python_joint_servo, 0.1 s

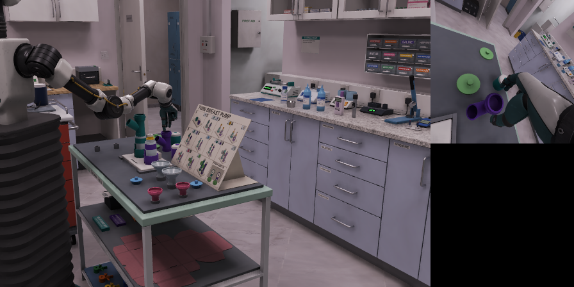R joints 45 16 59 25 -70 -22, 648 -351 137, 0 0 -100, 97 22 0, 69, tips 15 5 125, 23 89 125, 7 89 125, -10 40 66, -21 39 59. Torso joints 427. Base. Camera -1268 -1285 613, 91 32 -26, 33 -94 0
arm.servo_j([0.788, 0.287, 1.037, 0.444, -1.226, -0.386])
arm.gripper.move(0.069)
arm.move_thumb(0.015, 0.005, 0.125)
arm.move_index(0.023, 0.089, 0.125)
arm.move_middle(0.007, 0.089, 0.125)
arm.move_ring(-0.010, 0.040, 0.066)
arm.move_little(-0.021, 0.039, 0.059)
torso.move(0.427)
base.move(0.000, 0.000, 0.000)

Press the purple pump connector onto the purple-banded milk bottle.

arm.servo_j([0.789, 0.285, 1.021, 0.442, -1.217, -0.391])
arm.gripper.move(0.067)
arm.move_thumb(0.015, 0.007, 0.125)
arm.move_index(0.023, 0.086, 0.125)
arm.move_middle(0.007, 0.086, 0.125)
